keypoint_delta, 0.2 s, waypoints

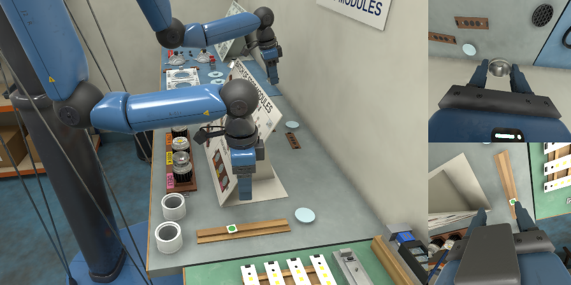R 52 477 538, 6 100 4, -1 4 -100, 64. L 207 452 1107, 22 98 1, -5 0 100, 48. Base. Camera 605, -2 56 83, 100 4 0

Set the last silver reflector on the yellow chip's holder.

R587535490498501500508500500 L456421456510498492502498501 B500500500
